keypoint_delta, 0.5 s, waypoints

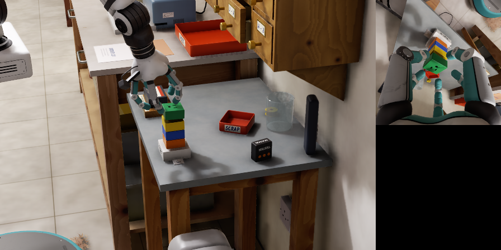R -93 695 1530, 23 96 17, 3 -19 98, 65, tips 0 -42 147, 38 -13 147, 23 32 147, -24 32 147, -38 -12 146. Base. Camera 872, -1 45 89, 100 3 0

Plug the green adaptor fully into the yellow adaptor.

R521489511477497521485516449t500522500i484505500m491487500r510487500l516505500 B500500500
